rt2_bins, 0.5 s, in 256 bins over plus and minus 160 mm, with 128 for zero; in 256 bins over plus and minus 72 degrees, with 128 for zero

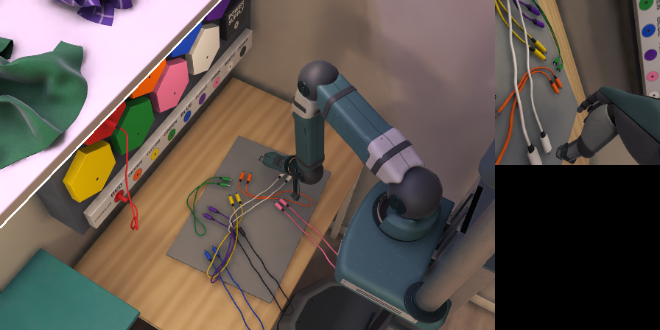R 483 -194 70, 17 -48 -86, 98 11 14, 49, tips 15 3 124, 15 90 125, 6 43 74. Base. Camera 95 681 1493, 27 -48 -83, -86 -51 1

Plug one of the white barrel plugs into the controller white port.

0 128 129 119 128 128 128 126 128 128 128 128 128 128 128 128 128 128 128 128
